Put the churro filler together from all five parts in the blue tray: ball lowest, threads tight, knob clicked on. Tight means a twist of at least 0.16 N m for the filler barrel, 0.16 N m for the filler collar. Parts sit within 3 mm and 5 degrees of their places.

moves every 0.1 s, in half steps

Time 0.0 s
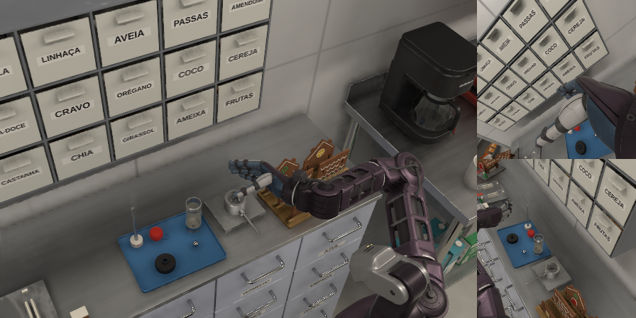C547 R510732452403518488490512599081t513490603i518589604m503589605r489590602l476588586e608741469

R500500497
B504496500
B514488500
R499500502 B525479500
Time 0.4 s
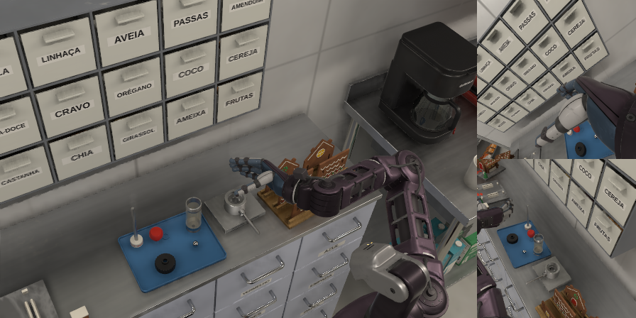C547 R511731454402518488490511599081t513490603i518589604m503589605r489590602l476588586e609741472

B530475500
B527477500
B517486500
hold
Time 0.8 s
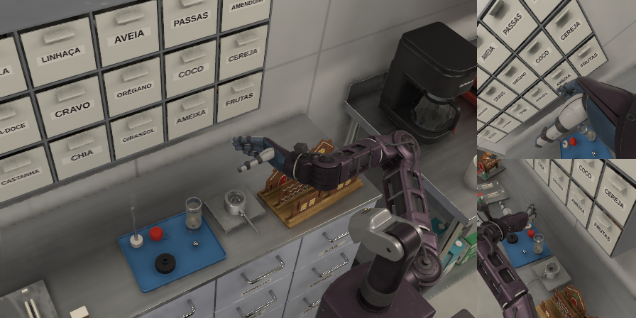C547 R513732471402518487490513599081t513490603i518589604m503590605r489590602l476588586e610741486

hold
hold
hold
hold
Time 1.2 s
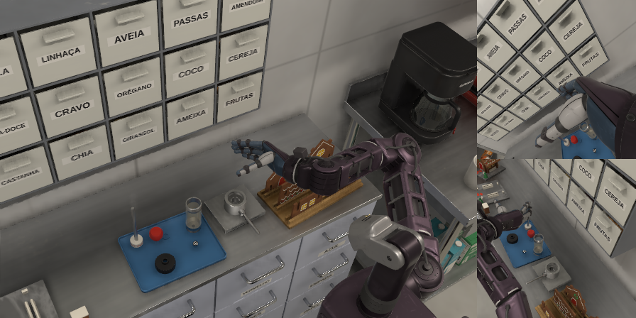C547 R512732468402518488490512599081t513490603i518589604m503590605r489590602l476588586e609741485

hold
hold
hold
hold
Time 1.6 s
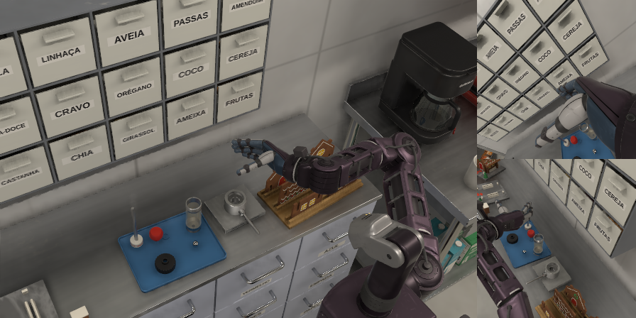C547 R512732468403518487490512599081t513490603i518589604m503589605r489590602l476588586e609741485

hold
hold
hold
Ri501500500r500491501l500498501
Rm501500500r500464495l502480506
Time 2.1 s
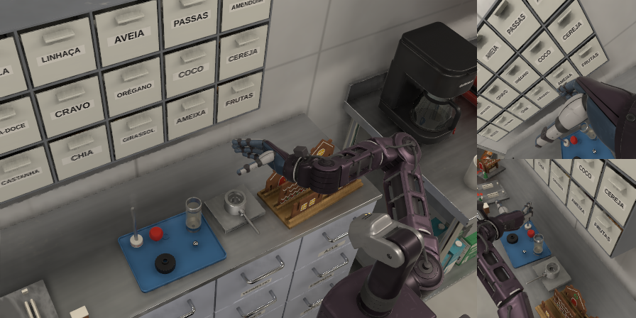C547 R512732468403518487490512599081t513490603i518589604m503590605r489589602l476587586e609741485

Ri502500500m502500500r502446473l505455497
Rr502455456l506447474
Rl504465460
hold
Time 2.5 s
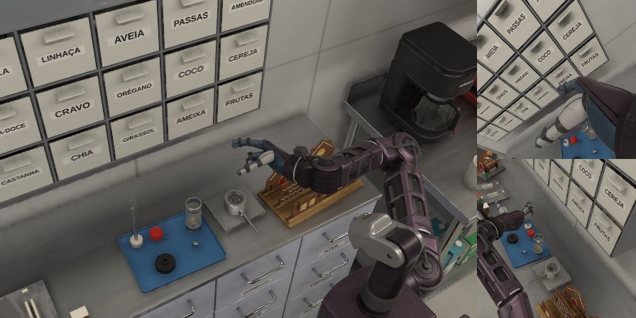C547 R512732468403518487490512599081t513490603i520589604m505589605r491534564l482532567e609741485

Rl500501486
Rt500501500i500499500m500499500r500500495l500501496
R494510498501500496500t500512501i500485501m500488500l500500498
R486528499502500488500
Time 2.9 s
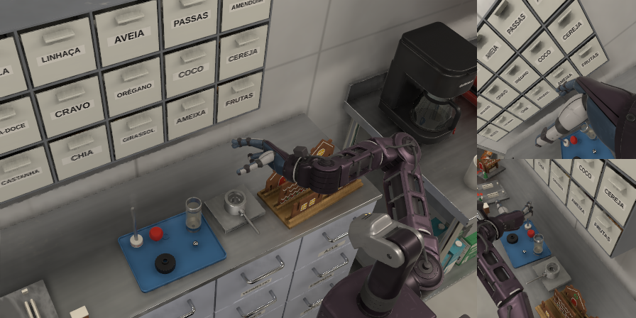C547 R512732468403519488490512599081t513492604i520585605m505587605r491533556l482533551e609741485

R473552498502502481500t500515501i500487500m500488500
R462574499504504473500t500512500i500489500m500488500e461492497
R454588499505504465500t500513500i500488500m500488500e457474493
R454594499505504463500t500506500i500495500m500488500e455462489
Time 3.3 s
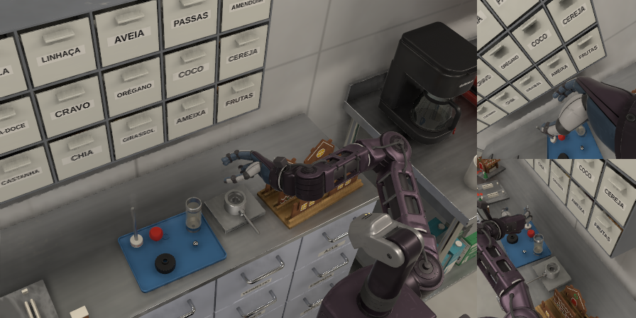C547 R505746469407536490493511599048t513509605i520568605m505571605r491533555l482533550e602740485

R459596500503504461500t500505500i500495500m500495500e447466485
R460600501505504460500t500503500m500496500e440476484
R462598502505502460500t500503500m500498500e437472479
R463596501505502460500t500501500e432474475
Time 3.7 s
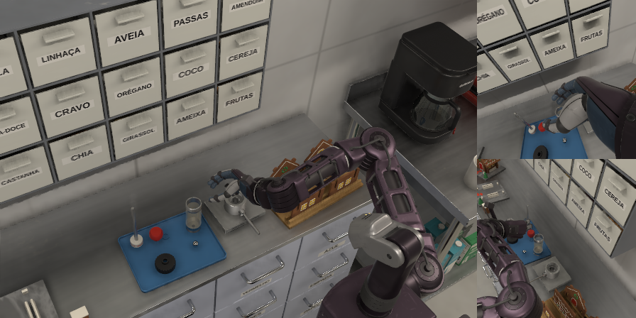C547 R498767469420559493498509600037t513514605i520563605m505564605r491533555l482533550e591735482

R467592502507504460500t501510498i500494499m500494498r500501499l501500499e427472469
R470588501507504460500t500502500i500499500m500499500r500501500l501500500e426482467
R473586501506504458500i500501500e424484460
R476584501505504460500m500503501r500500501e425498462
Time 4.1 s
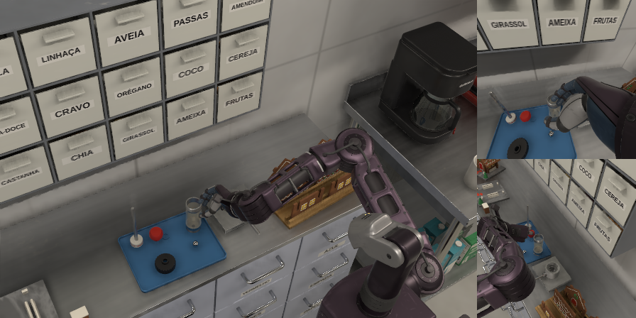C547 R492785470439579497502505600031t513518604i520561605m505561605r491534555l482533550e577731475

R477580502506504461500e428514464
R480578502506504461500e431528467
R484584500504504467500
R490588500502502481500
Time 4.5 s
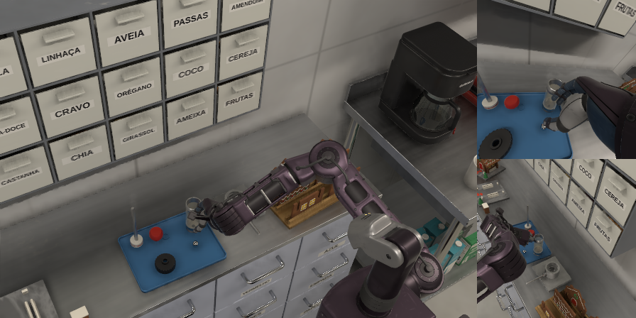C547 R489802471461592502506501600034t513516605i520563605m505563605r492534556l482533550e563736469

R496580499501500493500
R501560498501500498500
R501534496
hold
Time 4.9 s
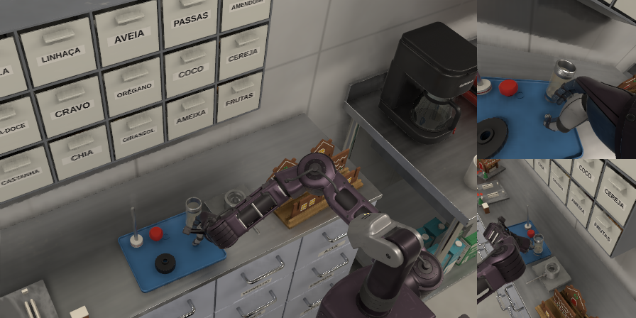C547 R489815471464593502506500600034t513516605i520563605m505563605r492534556l482533550e559744468

R500502497
hold
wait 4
R501498496
Re500490497
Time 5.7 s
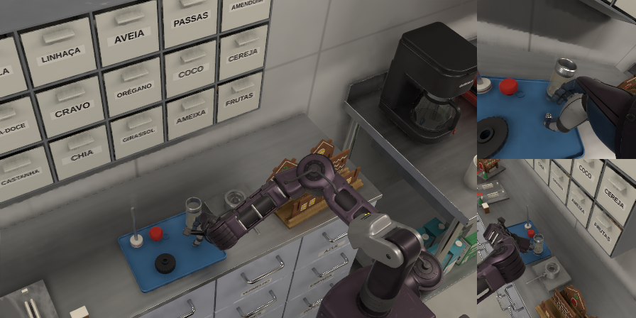C547 R489815471464593502506500600034t513516605i520563605m505563605r492534556l482533550e559745468

hold
R500498497
hold
R498502499
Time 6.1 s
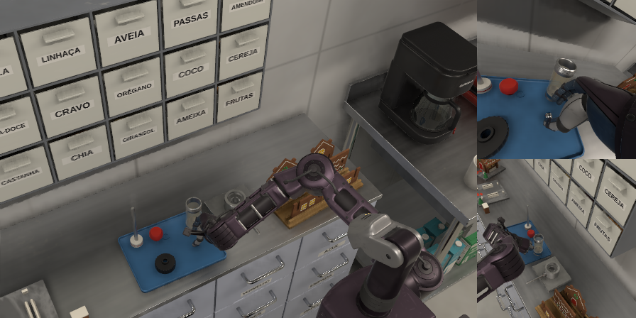C547 R489815471464593502506500600034t513516605i520563605m505563605r492534556l482533550e559744468

R500514500
R500526500e497528503
R500532497e499534504
R500532497
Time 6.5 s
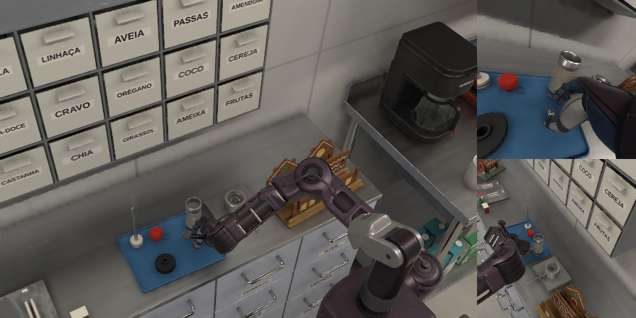C547 R488820471464593502506500600034t513516605i520563605m505563605r492534556l482533550e559748468

R500528497
R501524498501500498500e497528500
hold
R501504498
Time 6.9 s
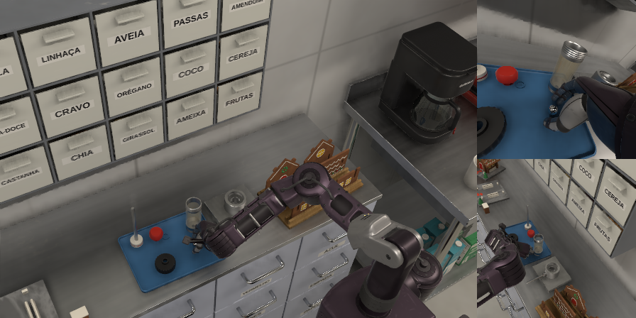C547 R489824471465594503506500600034t513516605i520563605m505563605r492534556l482533550e558753468

hold
hold
Rt500506500i500495500m500495500
hold
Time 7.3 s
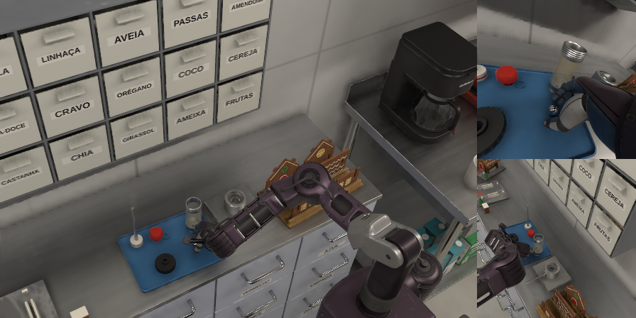C547 R489824471465594502506500600030t513519605i520561605m505561605r492534556l482533550e558753468

Ri500495500m500495500
Rt500505500i500495500m500495500
Rt500504500i500495500m500495500
Rt500504500i500495500m500495500
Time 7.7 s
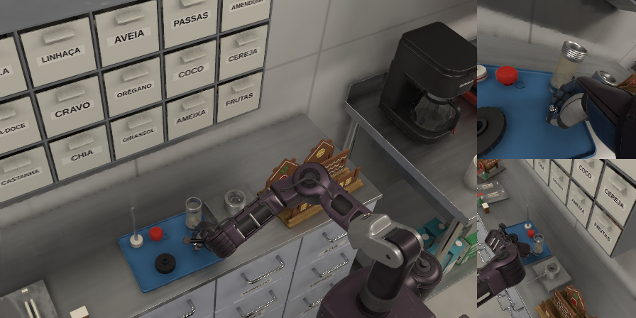C547 R489824471465594502506500600018t513525605i520555605m505555605r492534556l482533550e558753468

Rt500504500i500495500m500495500
Rt500505500i500495500m500495500
Rt499500500i500494500m500500499
R500500497t500506498i500498499m500498499r500500499l500500499
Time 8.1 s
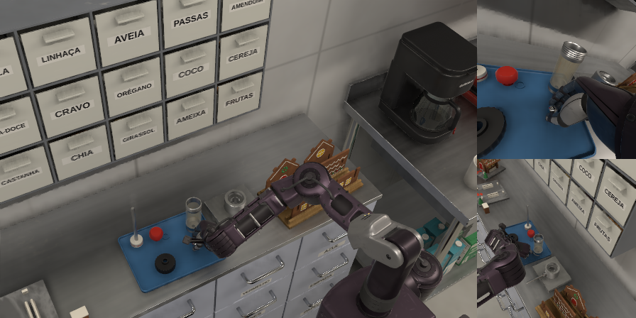C547 R489824471465594502506500600014t513525605i520551606m505552605r492534556l482533550e558753468

Rt501512496i499496498m500496498r500500498l500500498
Rt502518494i499495497m500493497
R500494497t502513496m500494498r500500497l501500498
R500478497t501513496i499493498m499493497l501500498
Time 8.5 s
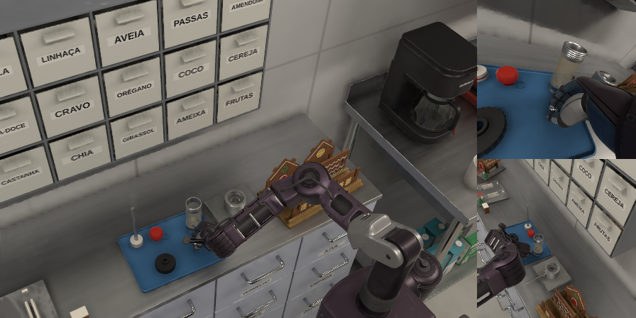C547 R488824471465594502506500600012t513527604i521551605m506552605r492534553l483533548e558753468

R501454498500498500500r500500498
R501424498500496500500i498493498r500500498l500500498
R501402498500496500500e514422499
R504388501500494500500t502514496r500500498l500500498e519402492
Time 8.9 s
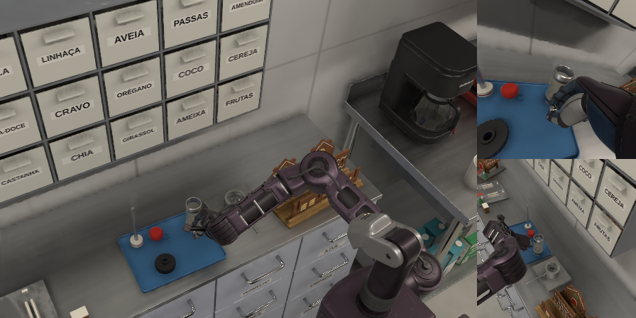C547 R489808472464593502504500600012t513527604i520551605m504552605r492534551l482533546e561744469

R510388510500494500500t502515495m500493497r500500498e533410498
R527408533500494500500r500500498l500501498e556436517
R547436557500492500500r500501498e573460531
R563478575500492500500e582486542
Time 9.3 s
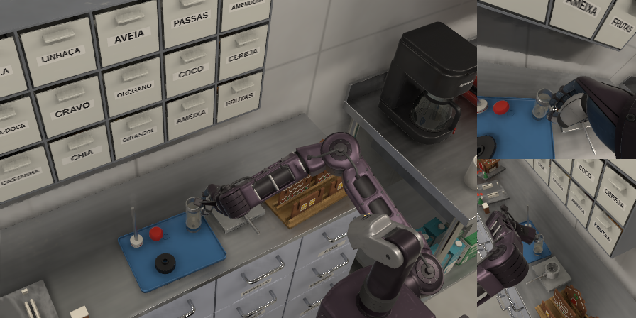C547 R495792479464593500499500600012t513527604i520551605m504552605r492534549l482534544e570729472

R569512583500494500500e582508545
R568532584500494500500e581524543
R567540582i499492497r500501499l500501499e579534539
R564542576500496500500
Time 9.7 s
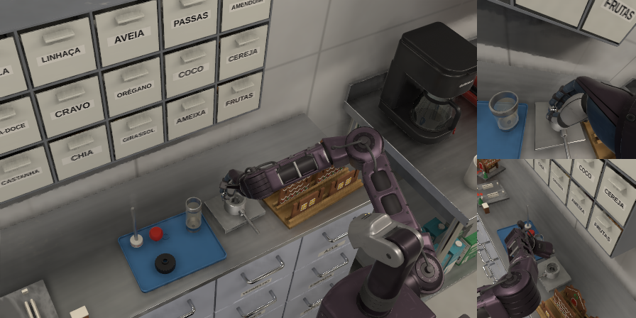C547 R509799496464593498495500600011t513527604i520551605m504552605r492535548l482534543e587733480

R556542567501496498500
R537538543501496498500
R519530521
R505516507
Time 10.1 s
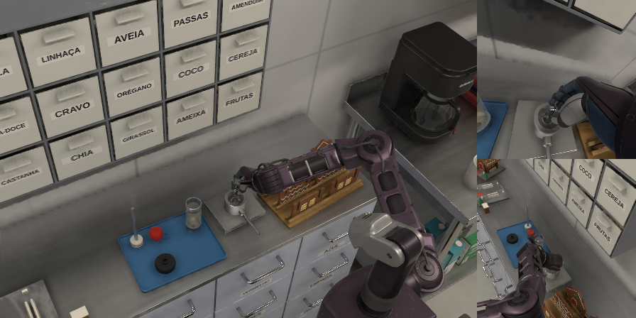C547 R515806505465594498493500600011t513527604i520551605m504552605r492535547l482535543e595739484

R502506501500500500500
R500500497
hold
hold
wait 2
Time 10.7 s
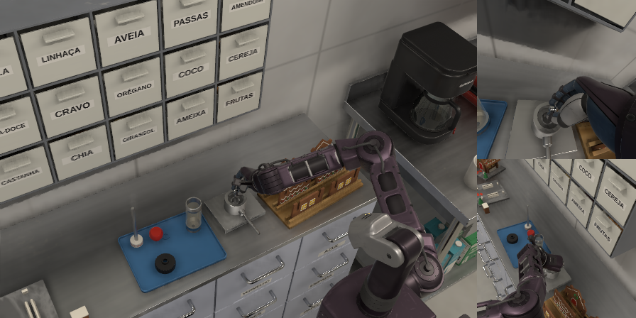C547 R515806505465594497493500600011t513527604i520551605m504552605r492535547l482535543e595740484

R498498496
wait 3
R500510500
R502522504
R501528506
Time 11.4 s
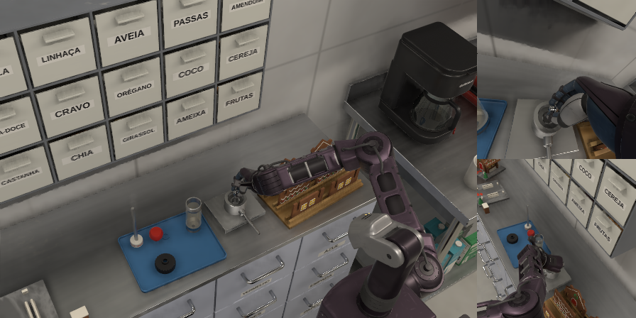C547 R515808505465594497493500600011t513527604i520551605m504552605r492535547l482535543e595741484

R500526503
R500516500
hold
Rm501494499r499501499
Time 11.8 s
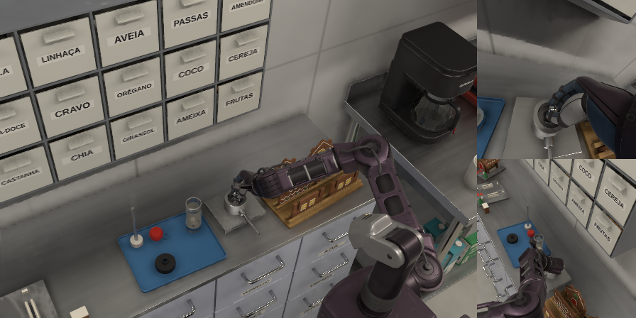C547 R515811506465593498493499600011t513527604i520551605m504551604r492535547l482535543e595743485

hold
hold
R498500499500500500500
hold
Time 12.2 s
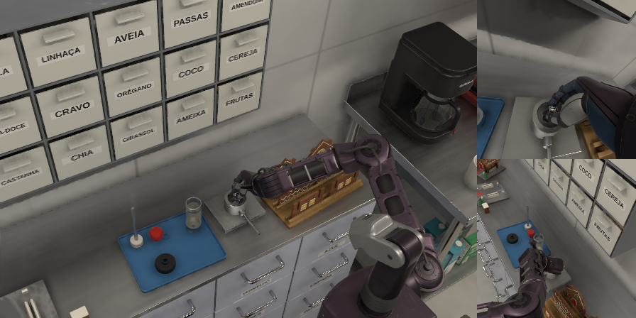C547 R516811506465594498493499600011t514527604i520551605m506551605r491536547l482535543e595743485

hold
hold
R498500499
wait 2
R500500497
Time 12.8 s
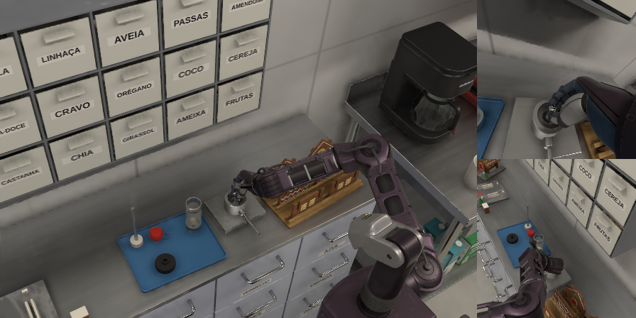C547 R515811506465594498493499600011t514527604i520551605m506551605r491536547l482535543e595743485

hold
Rt500512496i498494498m500496498
Rt500505499i499498499m500498499
Rt500499500i500501500m500501500
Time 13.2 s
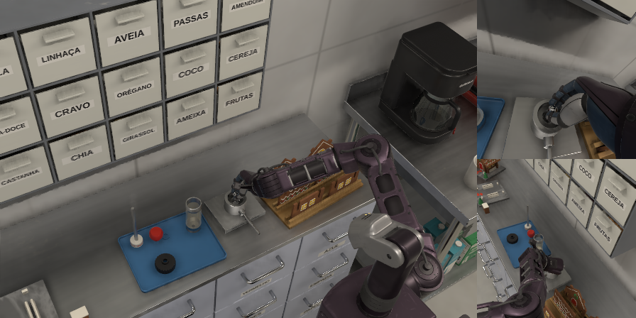C547 R516811506465594498493499600013t513526605i520551605m506552605r491536547l482535543e595743485

Rt500497500i501503500m500503500
Rt500496500i501505500m500505500
Rt500496499i500506500m500507500r500500501l500500502
Ri499504500m500507501r500498505l500499503
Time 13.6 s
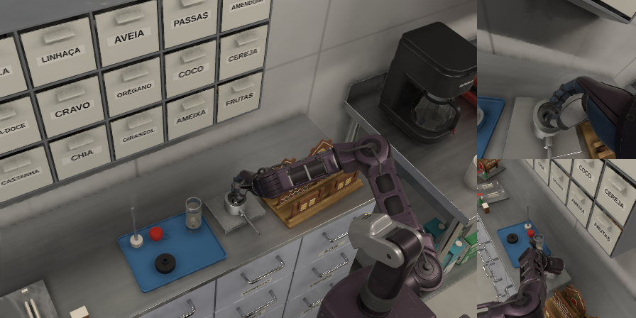C547 R516811506465594498493500600021t513522604i521556605m506555604r491536547l482535544e595743485

Rt499498500m499507501r500499504l501497504
Rt499500500r500499506l501498504
Rm499506502l500500503
R498500499r500499504l500500502
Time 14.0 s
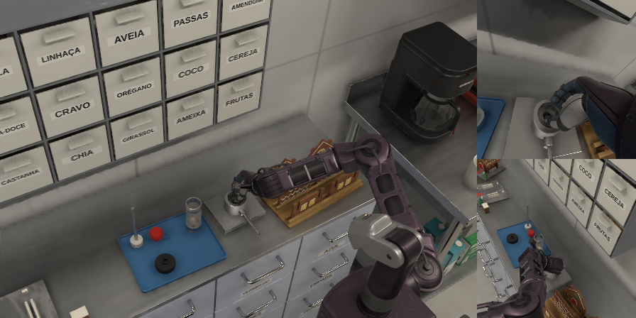C547 R515811506465593498493499600024t513521604i520557605m505557604r491534553l482533548e595743485

R497492497501494498500r500500502
R494484495501486496500m500506502l501500501
R480472489504478493500m500504502r500500501
R465462479506472489500m501498500
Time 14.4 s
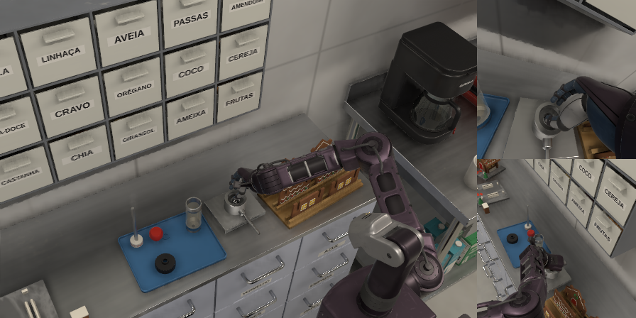C547 R513807505468595496482498598026t512521604i520557605m505562606r491534555l482533549e595741484

R458462473509466489500m501496499l500500501
R460466473509462489500
R461472475507462488500e475474487
R458472473507462488500m500499500
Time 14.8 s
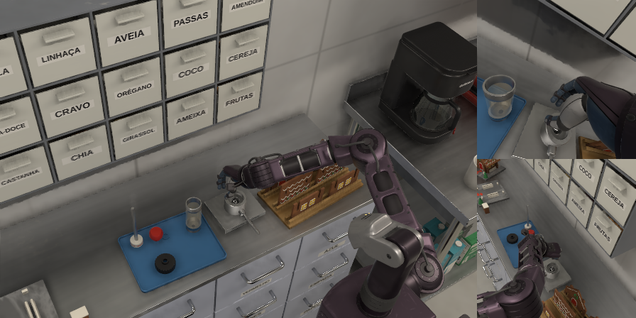C547 R506801500477597494458496591024t512521604i520557605m506558605r491534556l482533550e590736482

R453470469507462488500
R450468466507462488500
R450470469507462488500
R452474471509460489500
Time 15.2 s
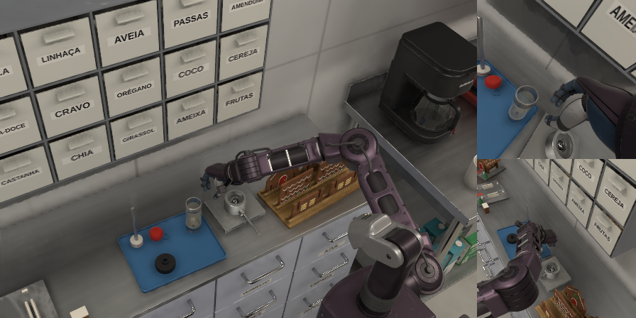C547 R496796494487599494436496576024t512521604i520557605m506558605r491534556l482533550e583733479

R458476473509460489500
R460480473509462489500
R460482473507464488500e463496482
R459486471507468488500
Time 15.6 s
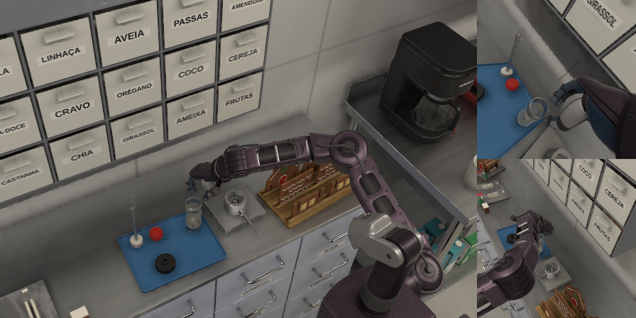C547 R489792490496600497418498557024t512521604i520557605m506558605r491534556l482533550e576732476

R469496477506474492500
R483508486504482495500
R495508496503490497500
R500504497
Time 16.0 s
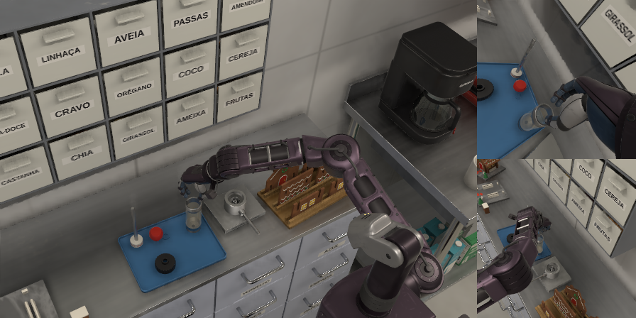C547 R485793488500600500412500547024t512521604i520557605m506558605r491534556l482533550e572734474

hold
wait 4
R501500498
hold
hold
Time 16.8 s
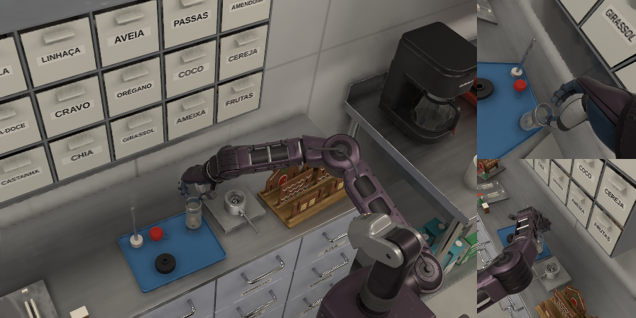C547 R486793488500600500412500547024t512521604i520557605m506558605r491534556l482533550e572734474

hold
R501506498t500489500i500512500m500511500
R501512498t500482500i500518500m500518500
R500518497
R500518497i500509500
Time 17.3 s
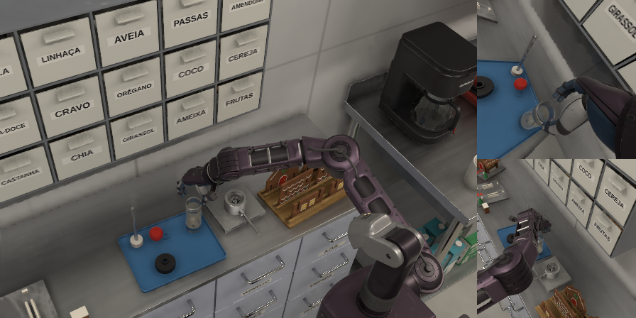C547 R486795488500600500412500548053t512507604i520573605m506573606r491534556l482533550e572735475

R501520496
R501522496
R500524497
R500524497
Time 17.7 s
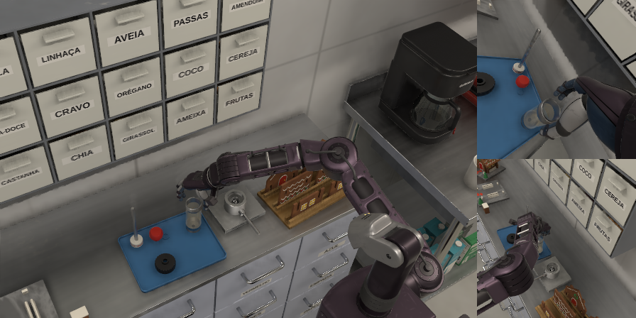C547 R486800488500600500412500548060t512503604i520576605m506576605r491534556l482533550e572737475

R500516497
hold
hold
hold
Rt500507500i500495500m500495500
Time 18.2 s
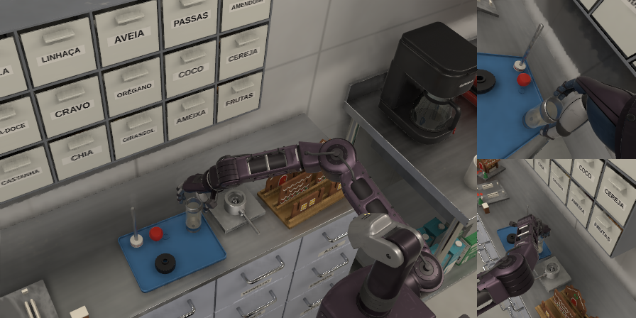C547 R486802488500600500412500548060t512503604i520576605m506576605r491534556l482533550e571739475

hold
Ri500495500m500495500
Rt500505500i500495500m500495500
Rt500505500i500495500m500495500
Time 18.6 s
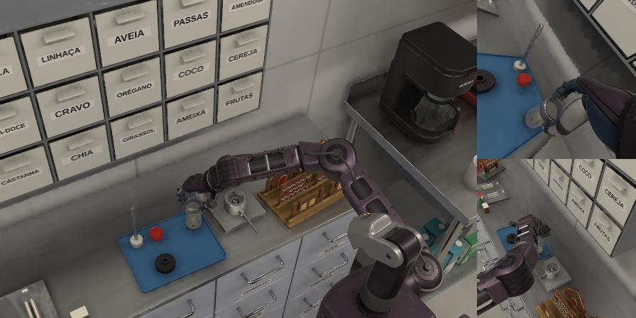C547 R486802488500600500412500548048t512510604i520570605m506570605r491534556l482533550e571739475

Ri500495500m500495500
Rt500504500i500495500m500495500
Rt500504500i500495500m500495500
Rt500499500i500499500m500495500
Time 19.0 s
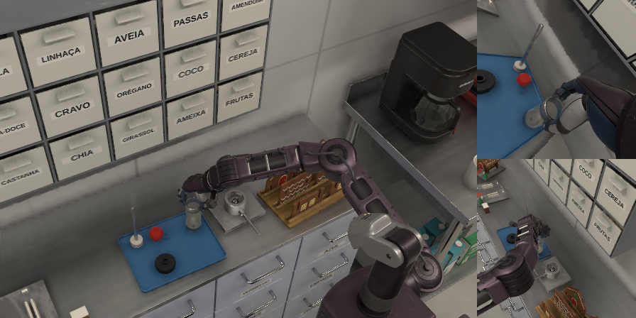C547 R486802488500600500412500548039t512512604i520565605m506564606r491534556l482533550e571739475

Rt501505500i500498500m500498499
Rt501514498i499494499m499495498r500500498l500500498
Rt502524495i499490498m499492497l501500498
Rt502523495i499489498m499490497r500500497
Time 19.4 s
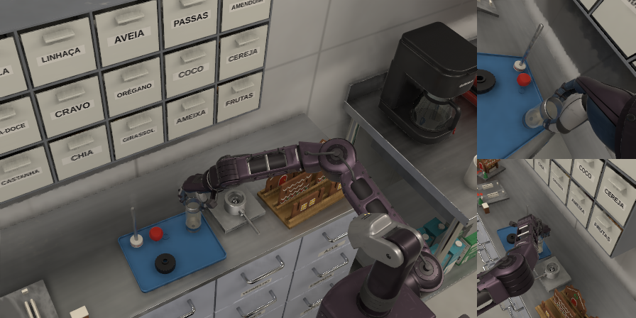C547 R486802488500600500412500548037t513515604i520564605m505564605r491534554l482533549e571739475

Rt502523495i499488498m500488497l501501498
Ri499487498r500500498l501500498
Rr500500498
R501492498502498501500t501523494m500489497r500500498l500500498
R504478498502490501500
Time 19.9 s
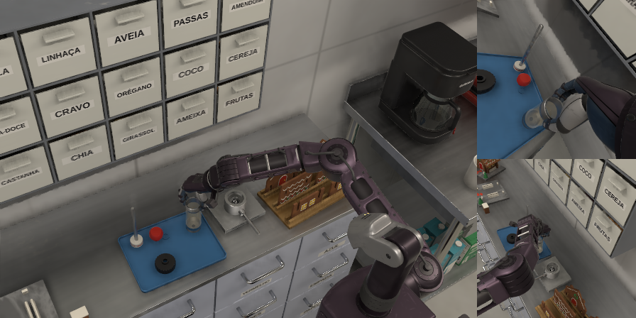C547 R486801488500600500412500547036t513514604i520563606m505563605r492534551l482533546e572738475

R513464506500480500500r500500498l500500498
R527454514500472500500
R537454521500468500500r500501498l500500498
R542458522500462500500
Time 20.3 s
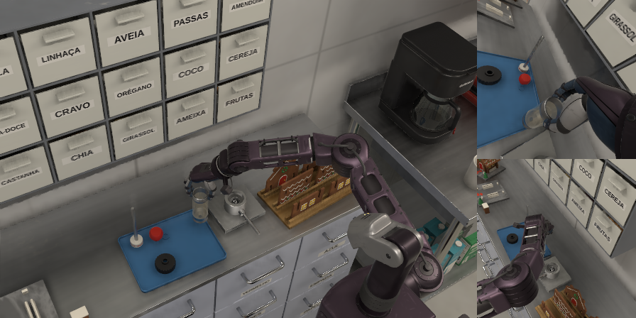C547 R491793491500600500404500529036t512515604i520564606m505563605r492534549l482533544e579737479

R543462523500460500500
R545462524500458500500r500501498l500501499
R549462525500458500500e538514516
R551460526500460500500e534510512
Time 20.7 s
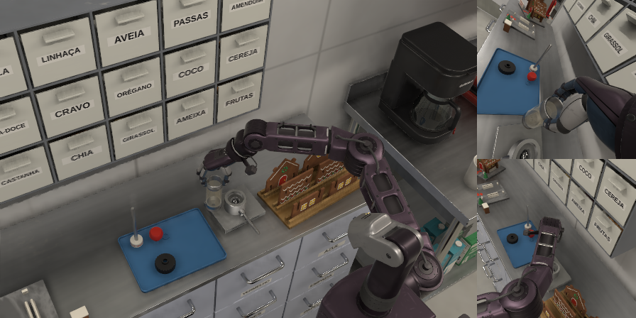C547 R501786497499600500400499501036t512515604i521564606m505563605r492535547l482534543e588740482

R551462526500460500500e525512510
R546468525501458498500e516512506
R541476523501458498500e503508503
R537482521500458500500
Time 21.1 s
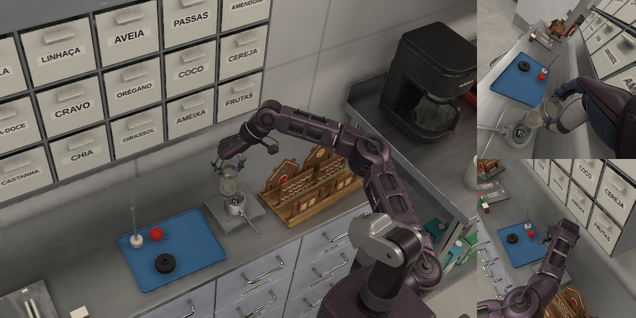C547 R510780502499600500404499473036t512515604i521564606m505563605r492535547l482534543e592742484

R533496517500460500500
R528514513500462500500
R519526508501468498500
R509528502501476498500
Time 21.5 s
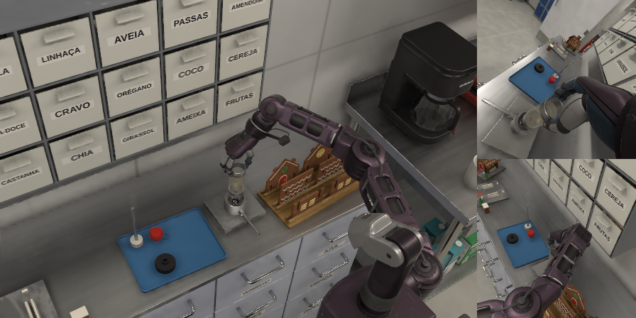C547 R515783505499600500413499451036t512515604i521564606m505563605r492535547l482534543e590746484

R503520497501486498500e486504499
hold
hold
R500498497
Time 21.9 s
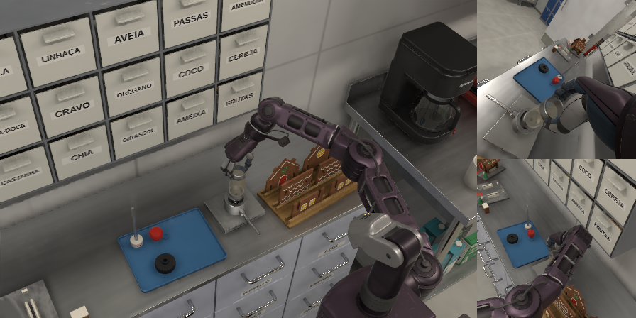C547 R515785505499600500415500447036t512515604i521564606m505563605r492535547l482534543e589747484

hold
hold
R498500496
R499504494
R499506494
